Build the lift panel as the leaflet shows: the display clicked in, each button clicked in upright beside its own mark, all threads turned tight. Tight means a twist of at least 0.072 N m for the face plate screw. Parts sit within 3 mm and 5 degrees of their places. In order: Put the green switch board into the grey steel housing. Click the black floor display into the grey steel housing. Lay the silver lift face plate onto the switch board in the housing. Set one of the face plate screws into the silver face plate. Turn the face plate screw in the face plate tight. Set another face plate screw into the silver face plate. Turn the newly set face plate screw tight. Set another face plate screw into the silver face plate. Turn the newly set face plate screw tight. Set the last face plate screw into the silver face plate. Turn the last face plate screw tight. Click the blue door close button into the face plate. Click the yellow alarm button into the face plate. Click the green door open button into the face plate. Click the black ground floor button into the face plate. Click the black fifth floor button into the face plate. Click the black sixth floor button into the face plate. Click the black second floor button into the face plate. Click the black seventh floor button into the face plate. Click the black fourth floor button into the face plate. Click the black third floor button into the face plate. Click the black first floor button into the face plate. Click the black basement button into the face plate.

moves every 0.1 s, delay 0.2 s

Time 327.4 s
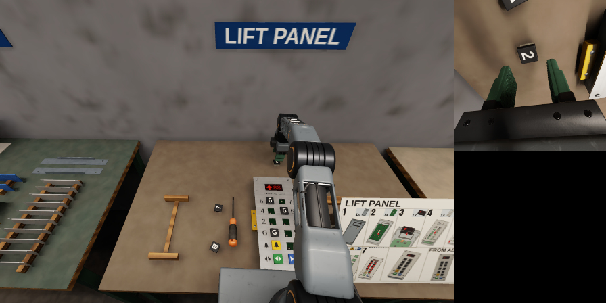C546 R566681409500600500497500400046e556599331

R501520501
R500513500500499500500
R500508500
R500504500
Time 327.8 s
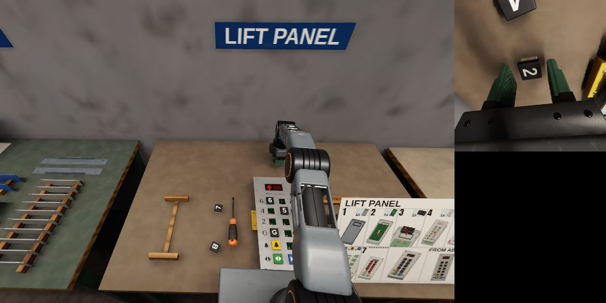C546 R567690410501600499500499400046e556606333

hold
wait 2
R500500500501500500460
R500500500500500500460
R500500500500500500460
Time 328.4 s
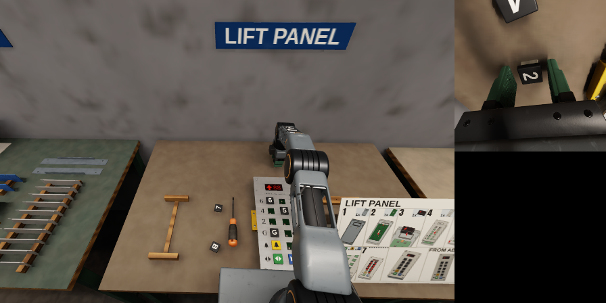C546 R566691410501600500500500400046e556606333

R500500500500500500460
R500499500500500500465
hold
R500494500
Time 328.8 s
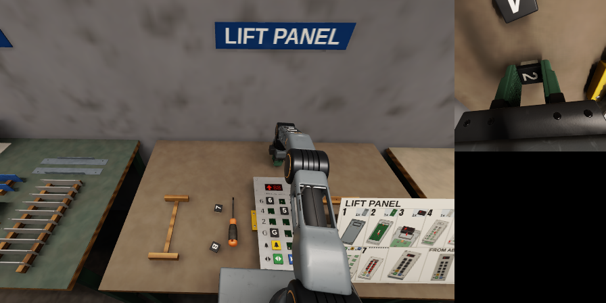C546 R566691410501600500500500400029e556606333

R500483500
R499473495500495500500
R497468487500486500500
R495473476500474500500
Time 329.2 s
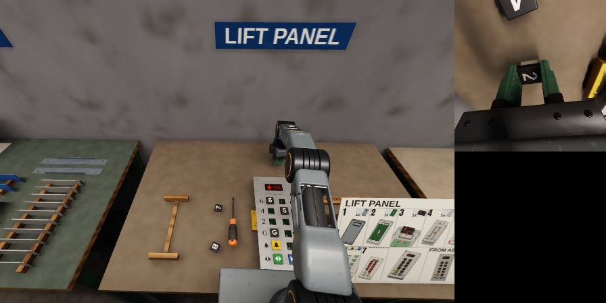C546 R566686409501600500501500400029e556600331

R492485464500460500500
R489496457499452500500
R488499454499449500500
R489500453499448500500
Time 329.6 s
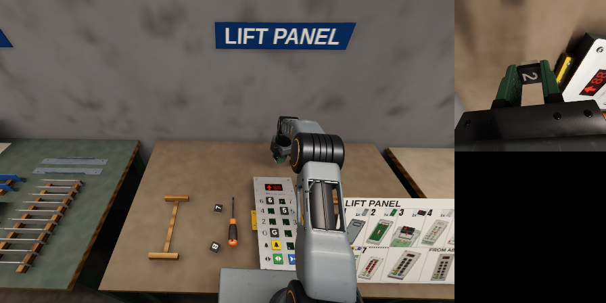C546 R564677397500600501547501412029e554581324

R489500454499448500500
R489501455499448500500
R489501454499448500500
R489500454500448500500
